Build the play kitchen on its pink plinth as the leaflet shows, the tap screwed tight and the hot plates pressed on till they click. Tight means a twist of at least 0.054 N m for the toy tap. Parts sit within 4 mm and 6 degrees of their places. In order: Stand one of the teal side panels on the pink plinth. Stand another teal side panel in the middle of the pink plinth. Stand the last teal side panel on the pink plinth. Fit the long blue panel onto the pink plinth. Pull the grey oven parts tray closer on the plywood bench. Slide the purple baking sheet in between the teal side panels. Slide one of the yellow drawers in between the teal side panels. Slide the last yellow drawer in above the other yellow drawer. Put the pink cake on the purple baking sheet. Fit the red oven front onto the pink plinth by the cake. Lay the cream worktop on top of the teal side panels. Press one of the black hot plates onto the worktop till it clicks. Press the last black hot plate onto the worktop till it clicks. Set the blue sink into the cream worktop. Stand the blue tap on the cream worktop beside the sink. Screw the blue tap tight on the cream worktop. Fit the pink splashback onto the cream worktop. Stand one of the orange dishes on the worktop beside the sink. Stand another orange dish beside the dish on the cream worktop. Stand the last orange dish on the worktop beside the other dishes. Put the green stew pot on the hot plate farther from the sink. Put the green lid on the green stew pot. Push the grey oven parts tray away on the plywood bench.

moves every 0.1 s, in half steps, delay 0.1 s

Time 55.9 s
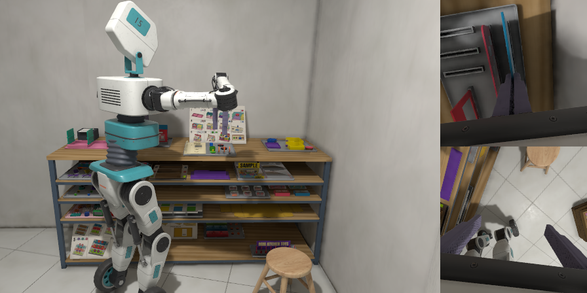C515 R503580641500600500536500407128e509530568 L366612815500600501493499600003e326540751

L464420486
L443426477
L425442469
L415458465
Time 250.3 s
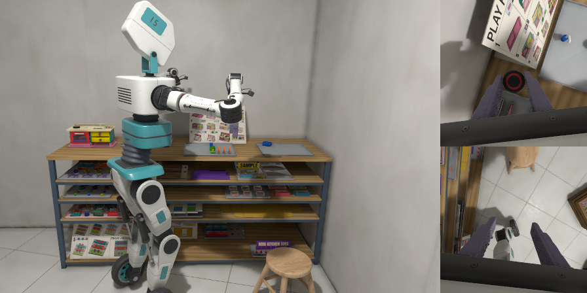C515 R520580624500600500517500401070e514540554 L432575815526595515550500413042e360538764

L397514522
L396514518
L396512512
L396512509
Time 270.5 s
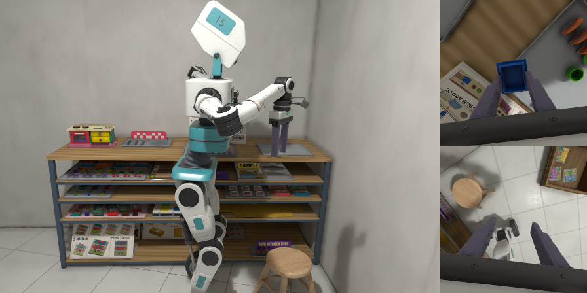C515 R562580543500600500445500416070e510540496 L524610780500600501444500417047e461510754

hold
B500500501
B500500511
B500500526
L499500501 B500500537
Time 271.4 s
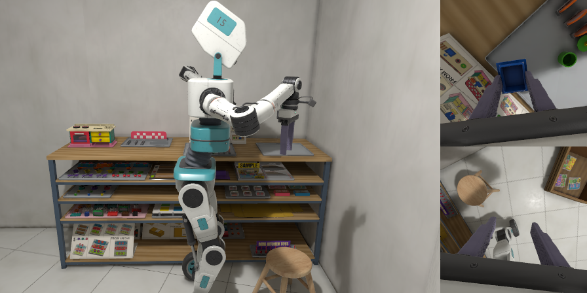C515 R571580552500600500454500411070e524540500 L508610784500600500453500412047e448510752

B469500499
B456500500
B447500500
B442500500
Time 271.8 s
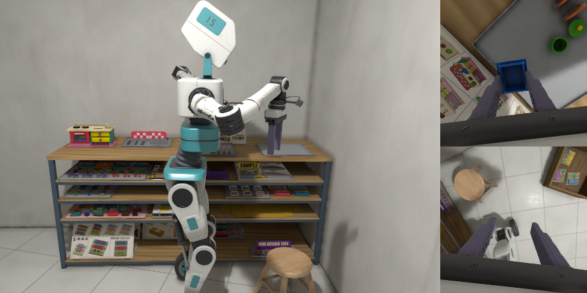C515 R555580551500600500454500411070e512540499 L493610784500600500453500412047e437510752

B442500500
L501500499 B446500500
B453500500
L503500500 B464500500
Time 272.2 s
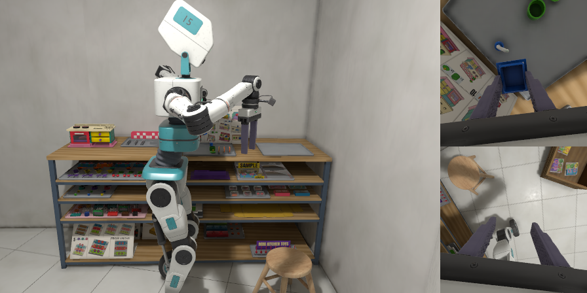C515 R530580551500600500454500411070e486540499 L468610783500600500453500412047e411510751

B477500500
B491500501
B499500507
B502500518
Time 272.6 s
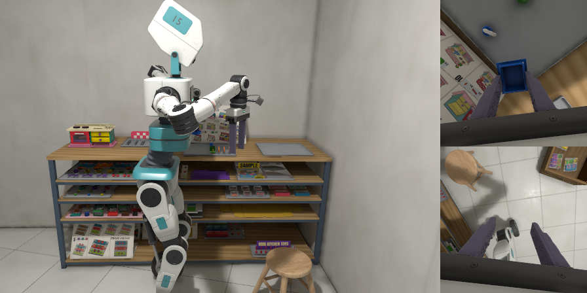C515 R522580551500600500454500411070e475540498 L459610783500600500453500412047e399510751

B501500530
R499500501 L496500502 B500500542
R501500501 B499500553
L497500500 B499500561
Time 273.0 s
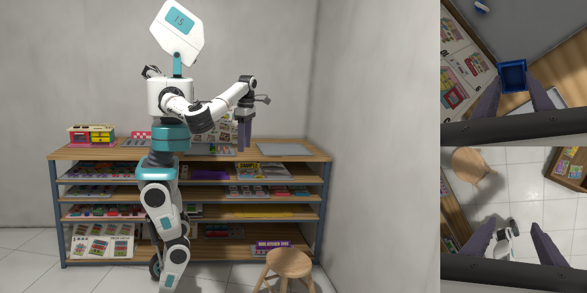C515 R530580561500600500464500407070e487540503 L443610785500600500462500407047e390510747

B499500567
B500500572
R500500503 B500500575
L500500500 B500500574
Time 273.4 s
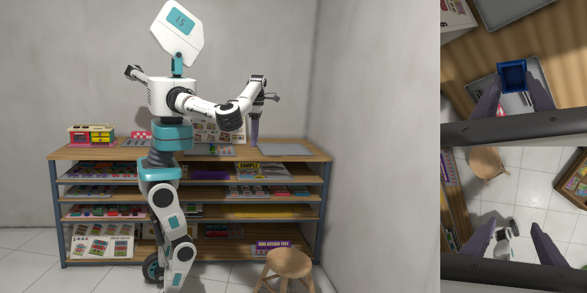C515 R543580583500600500484500401070e512540517 L410610784500600500483500401047e367510736

R500500500 B500500571
B500500567
B500500561
B500500552
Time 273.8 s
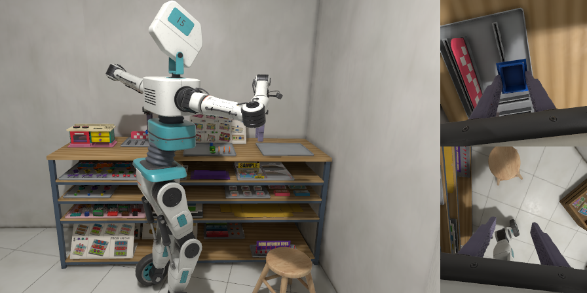C515 R550580608500600500506500400070e535540537 L377610775500600500505500400047e345510719

L501500501 B500500541
R500500497 B500500530
L503500500 B500500518
hold
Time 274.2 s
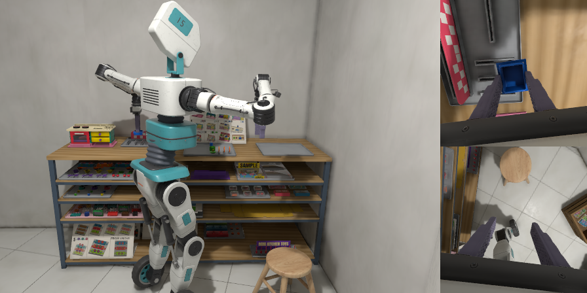C515 R552580622500600500518500402070e546540551 L361610768500600500516500401047e334510706

R500500497 L503498500
hold
R500500500 L500500500
hold
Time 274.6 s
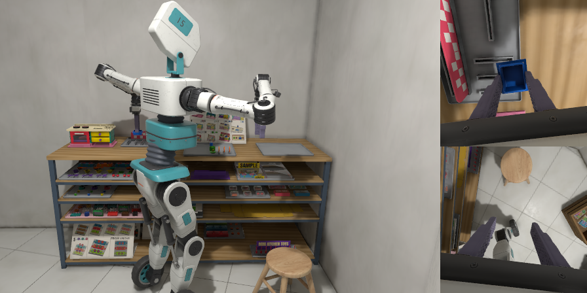C515 R552580622500600500518500402070e547540552 L361610768500600500517500401047e333510706

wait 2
L489494500
L475486501501500501500
L453472500
L434460501502502504500
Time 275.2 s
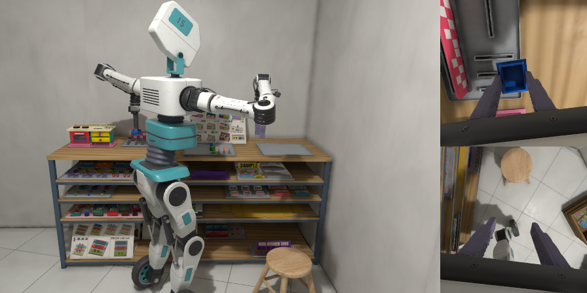C515 R552580622500600500518500402070e547540552 L358608768499600501517501401047e333510704

L418452500503502506500
L411448502503502506500
L407452503504502504500e494498465
L402460502503502506500e495504470
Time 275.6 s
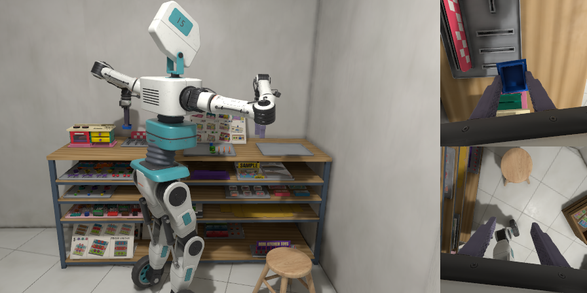C515 R552580622500600500518500402070e547540552 L341598767496600503515503401047e332507695

L398474501503502506500
L397488502503502506500
L394496502504502507500
L395496504504502507500
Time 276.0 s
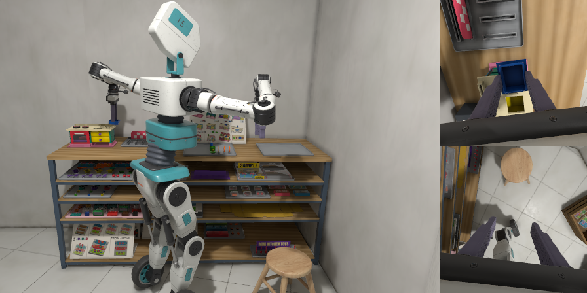C515 R552580622500600500518500402070e547540552 L319592767494600505513506401047e331509691

L402496502504502507500
L417500502503502506500
L446510502502502504500
L476516502
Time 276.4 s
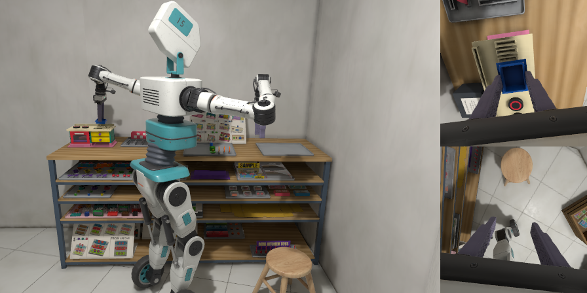C515 R552580622500600500518500402070e547540552 L297592767490599508511509401047e330512692

L494512503
L500504500501500501500
hold
hold
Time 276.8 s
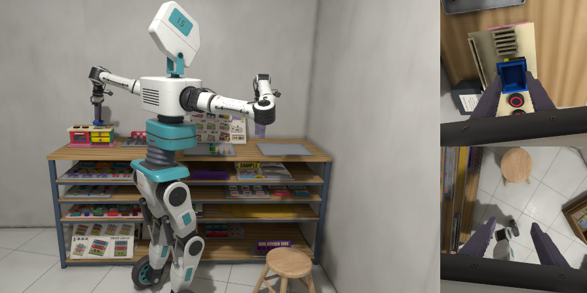C515 R552580622500600500518500402070e547540552 L294594767489599509511510401047e330514693

hold
hold
L501500501
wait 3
L500506500
L500512500
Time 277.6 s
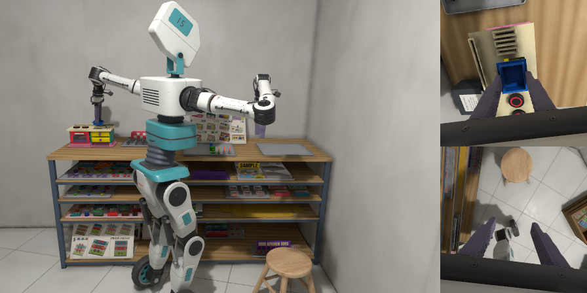C515 R552580622500600500518500402070e547540552 L294594767489599509511510401047e330514693

L500518500500502500500
L500518500
L499516499500502500500
L499514499
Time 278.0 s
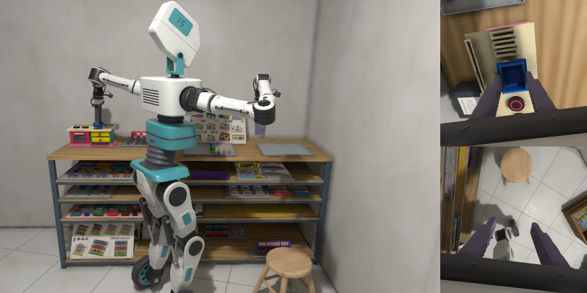C515 R552580622500600500518500402070e547540552 L294598767489599509510510401047e329515693

L500508500
L501504499
L503504497
L503506497e497508494
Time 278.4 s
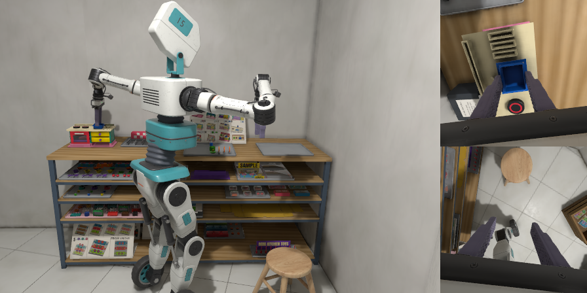C515 R552580622500600500518500402070e547540552 L294600767489599509509510401047e329516693

L501506499
hold
L500502500
hold
hold
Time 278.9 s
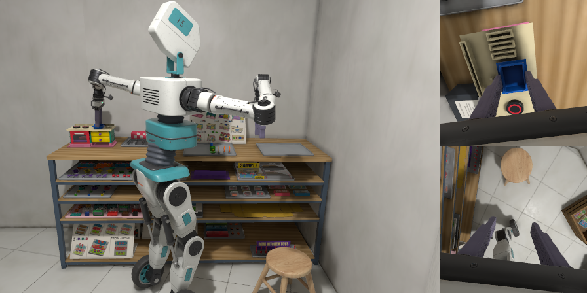C515 R552580622500600500518500402070e547540552 L295601767489599509509510401047e329517692

hold
L499504501496500496500
L497508503493500490500
L497512503490498488500
L497512503488498489500
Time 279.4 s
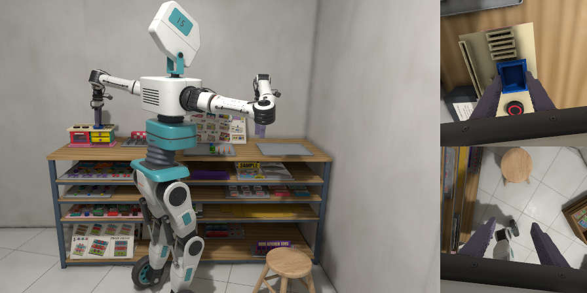C515 R552580622500600500518500402070e547540552 L294602767493600506509507401047e329519695

L499510501491500492500
L500510500496500496500
hold
hold
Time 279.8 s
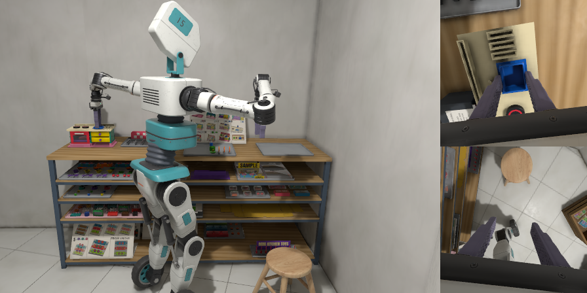C515 R552580622500600500518500402070e547540552 L294604767500600500510500401047e329522702

hold
hold
L500500500499500499511
hold
hold
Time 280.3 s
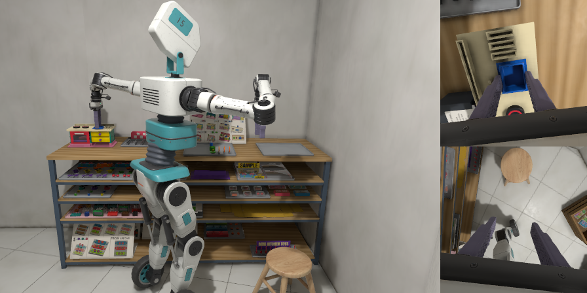C515 R552580622500600500518500402070e547540552 L294604767500600500510500401047e329522703

hold
hold
hold
hold
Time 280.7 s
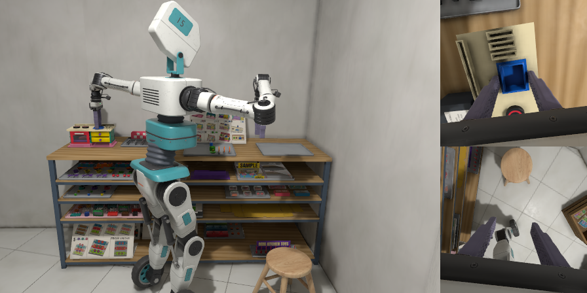C515 R552580622500600500518500402070e547540552 L294604767500600499510499401058e329523703

L500488500
L503476500500500500484
L527472500500496500500
L555472502500492500500
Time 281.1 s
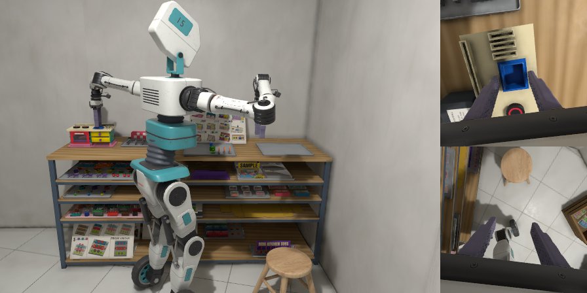C515 R552580622500600500518500402070e547540552 L295601767500600500511500401058e330521702

L581482504500490500500
L596494505501490499500
L605502505501488499500e502480486
L605502505500486497500e503486494
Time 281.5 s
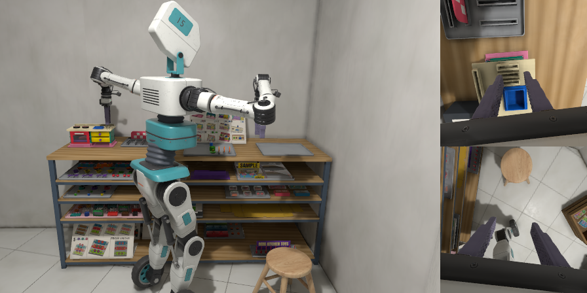C515 R552580622500600500518500402070e547540552 L314598769499600500518500402042e330514698

L605504505499486499500e506486505
L606508506500488500500
L606512506500488497500
L604512506500488497500
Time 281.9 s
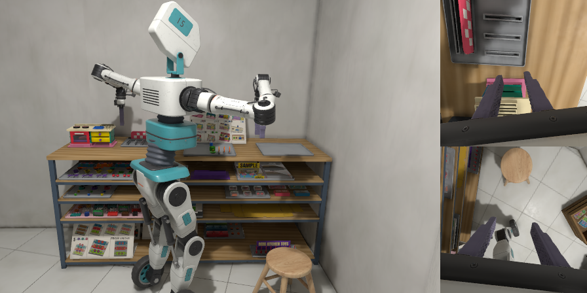C515 R552580622500600500518500402070e547540552 L337599771499600500528500404042e331510698

L604512506501488499500
L604514506501486499500e511500538
L605514505499486499500e512508546
L605512505499488499500
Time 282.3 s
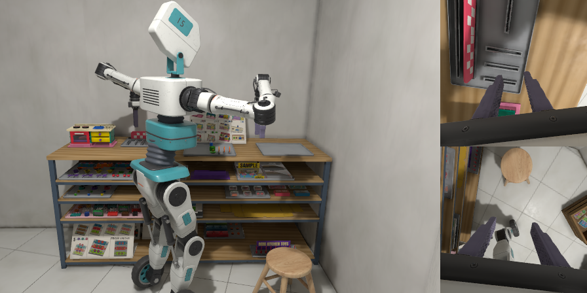C515 R552580622500600500518500402070e547540552 L360602773499600500538500407042e334509706

L604512506501488499500
L604512506501488499500
L605512505501486499500
L605512505500486500500
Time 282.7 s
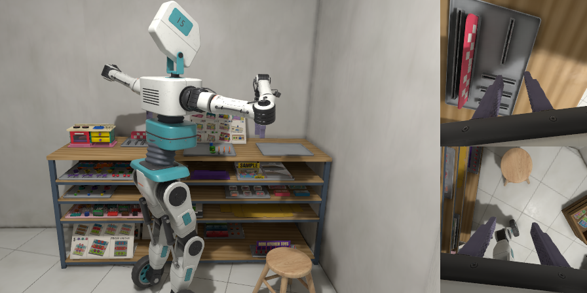C515 R552580622500600500518500402070e547540552 L384605774499600500546500411042e338511718

L604512506500488500500e535542568
L604512506500488497500e539554567
L604512506500486497500
L605512508501486499500
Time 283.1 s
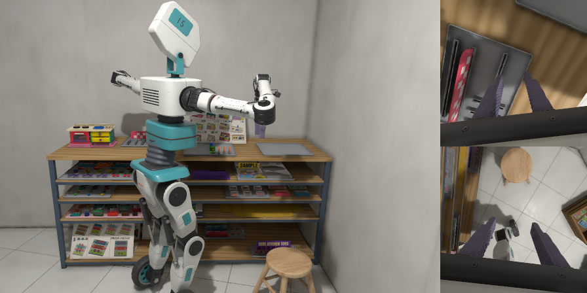C515 R552580622500600500518500402070e547540552 L407608776500600500555500416042e345520734

L605512505500488500500
L605512505500488500500
L604512506501488499500
L605512508501488499500
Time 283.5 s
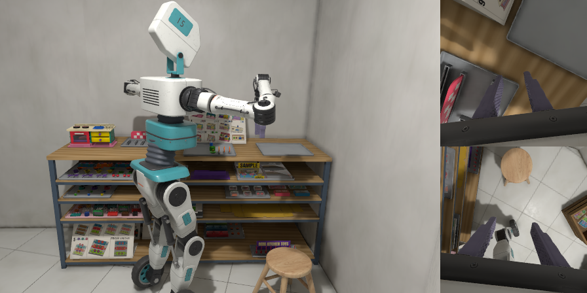C515 R552580622500600500518500402070e547540552 L430610778500600499563500422042e359535748

L605512505501488499500
L605512505501488499500e597546530
L604512506501486501500e598536523
L604512506503486500500
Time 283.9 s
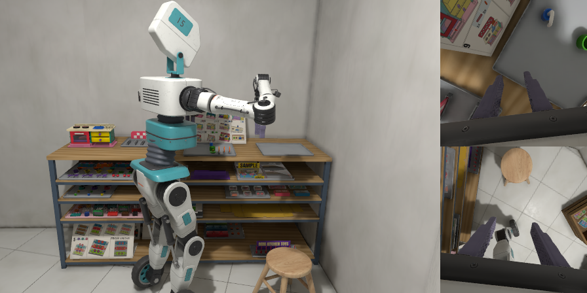C515 R552580622500600500518500402070e547540552 L453613780500600499570500429042e379548757

L605512505501488499500
L604512506501488499500
L596512505501488499500
L584510504501490499500
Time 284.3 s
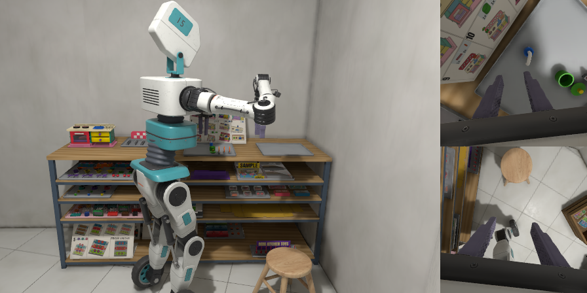C515 R552580622500600500518500402070e547540552 L476616782499600499577500436042e402554760

L560506504501494499500
L535504503501496499500
L516502504
L504502501
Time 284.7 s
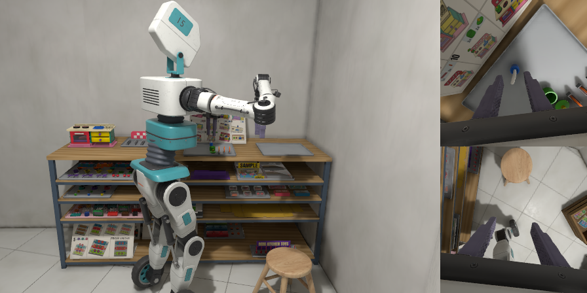C515 R552580622500600500518500402070e547540552 L488617782499600499580500440042e417555759

hold
hold
L500508500500502500500
L500518500
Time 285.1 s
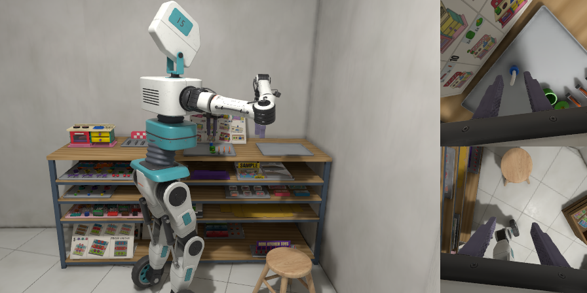C515 R552580622500600500518500402070e547540552 L488617783500600500580500440042e417555759

L499532499500504500500
L500544497500508500500
L500548497500508500500
L500546497500508500500
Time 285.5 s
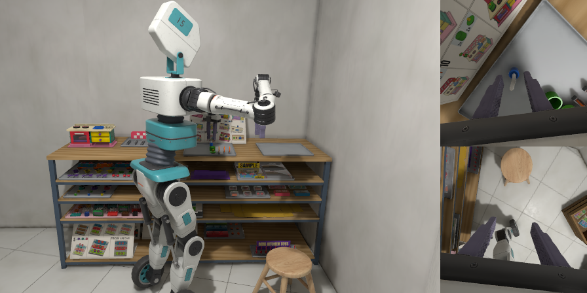C515 R552580622500600500518500402070e547540552 L488625782500600500577500437042e417558758

L499534499
L500522500
L500510500501500499500
hold
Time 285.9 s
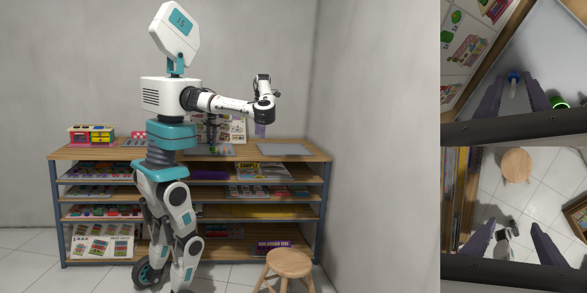C515 R552580622500600500518500402070e547540552 L488632782500600500575500434042e418560757

hold
L500500500500500500460
L500500500500500500460
L500500500500500500460
L500500500500500500464
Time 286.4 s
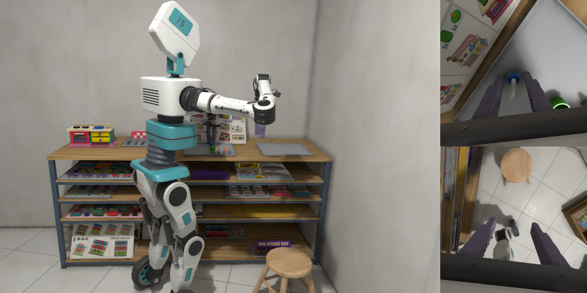C515 R552580622500600500518500402070e547540552 L488632782500600500575500434036e417561757

hold
hold
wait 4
L500488500
L494474500
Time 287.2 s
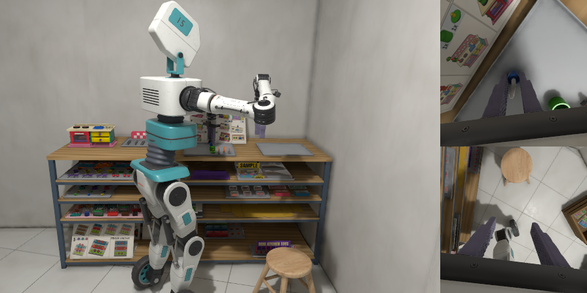C515 R552580622500600500518500402070e547540552 L488632782500600500575500434022e417561757

L469466501500494500500
L439468501500488500500
L414474502499486501500
L401478501497484500500
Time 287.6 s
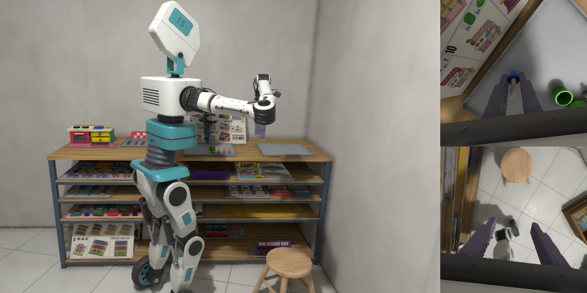C515 R552580622500600500518500402070e547540552 L479625782500600501579500439022e409558759

L395480501497482500500
L392480501499482501500
L394480500499482501500
L395480501499482501500
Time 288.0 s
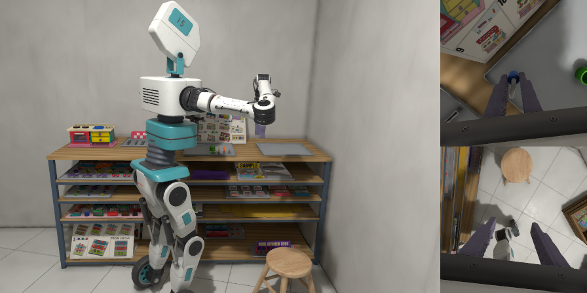C515 R552580622500600500518500402070e547540552 L455620782500600501587500450022e386553758

L394480502499482501500
L395480501499482501500
L395480501497482500500
L395480501497482500500
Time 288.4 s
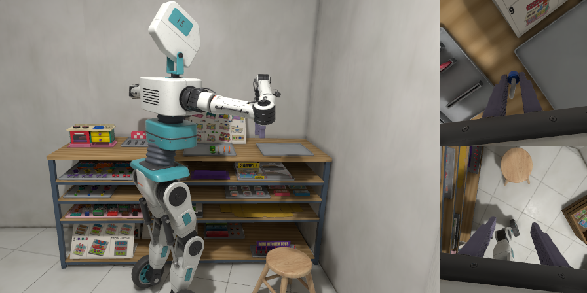C515 R552580622500600500518500402070e547540552 L432616781500600501593500462022e366541752

L395480501499482501500
L395480501500484500500
L395480501500484500500
L395480501499482501500e455446442
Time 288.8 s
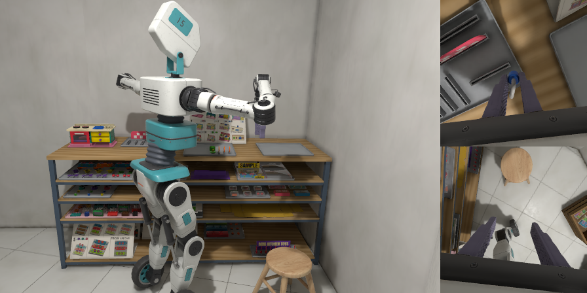C515 R552580622500600500518500402070e547540552 L409611781500600501597500475022e351524741

L395480501499482501500
L394480502500482500500
L394480502500482500500
L395478501499482501500
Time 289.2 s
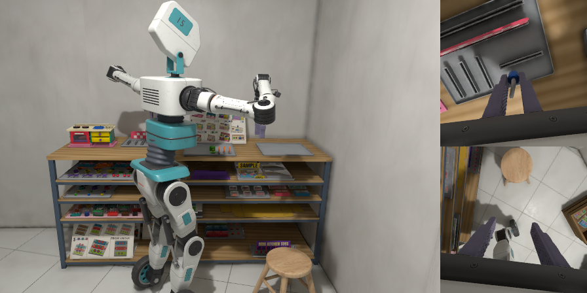C515 R552580622500600500518500402070e547540552 L385607780501600500599500489022e342513727

L395480501500482503500
L395480501500482503500e480488454
L397480502499482501500
L395480501500482500500
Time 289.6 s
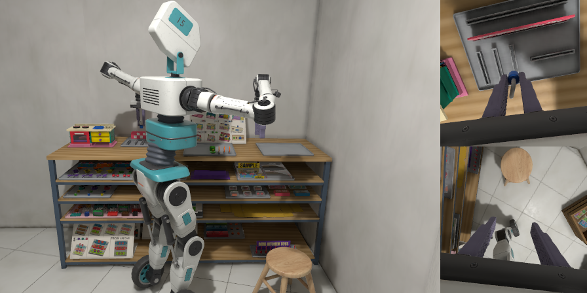C515 R552580622500600500518500402070e547540552 L362602780500600500600500503022e338507716

L395480501500482500500
L395478501500484503500
L394480502500484503500
L394482502500482500500
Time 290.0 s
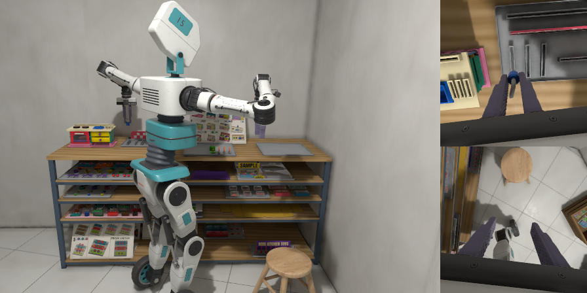C515 R552580622500600500518500402070e547540552 L338597780500600500599500516022e336506709

L395486501500482500500e493518499
L394490502500482503500e495522506
L394494502500482503500e496526516
L395496501500482503500
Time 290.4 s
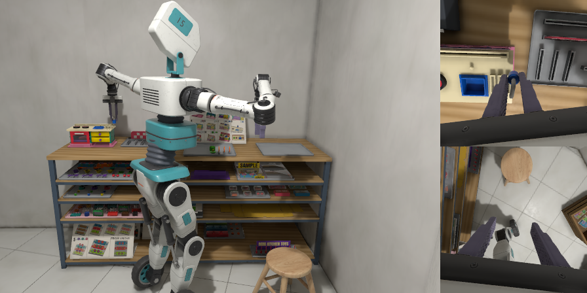C515 R552580622500600500518500402070e547540552 L315594779500600500595500530022e334510708

L402498502500484503500
L415500503500486503500
L445508503500490503500
L476516502
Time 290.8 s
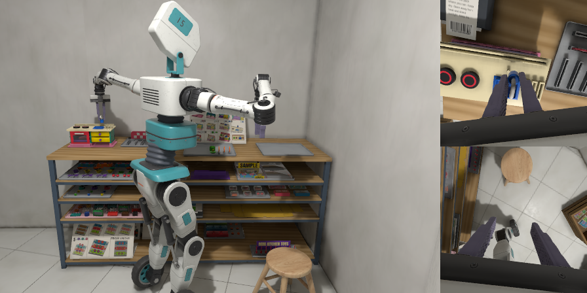C515 R552580622500600500518500402070e547540552 L295594779500600500591500541022e335517715

L493512502
L497504500500500500500
hold
hold
